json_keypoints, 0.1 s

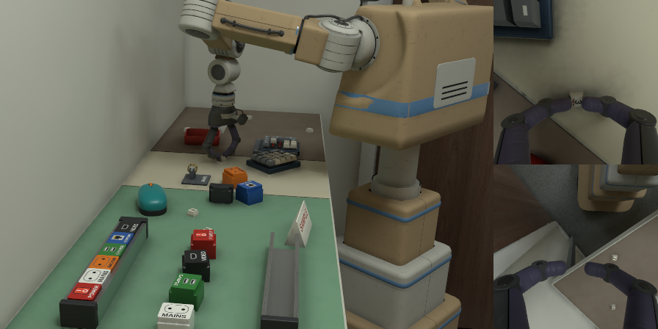R 312 -263 1053, 0 0 -100, 0 100 0, 20, tips 0 -19 130, 0 18 130. L 362 286 857, 0 0 -100, 0 100 0, 11, tips 0 15 130, 0 -12 130. Base. Camera -742 1333 1355, 66 -68 -32, -71 -70 4
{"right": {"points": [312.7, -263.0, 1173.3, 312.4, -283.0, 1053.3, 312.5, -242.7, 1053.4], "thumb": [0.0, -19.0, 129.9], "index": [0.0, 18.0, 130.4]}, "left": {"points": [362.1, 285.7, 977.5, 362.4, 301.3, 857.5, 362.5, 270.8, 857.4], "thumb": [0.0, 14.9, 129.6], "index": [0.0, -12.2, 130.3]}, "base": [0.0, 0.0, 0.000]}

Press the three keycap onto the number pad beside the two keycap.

{"right": {"points": [312.7, -262.8, 1173.4, 312.3, -282.9, 1053.4, 312.4, -242.3, 1053.5], "thumb": [0.0, -19.0, 129.8], "index": [0.0, 18.1, 130.3]}, "left": {"points": [362.5, 285.2, 977.1, 362.8, 295.5, 857.1, 362.8, 275.5, 857.1], "thumb": [0.0, 11.1, 127.4], "index": [0.0, -6.8, 127.7]}}
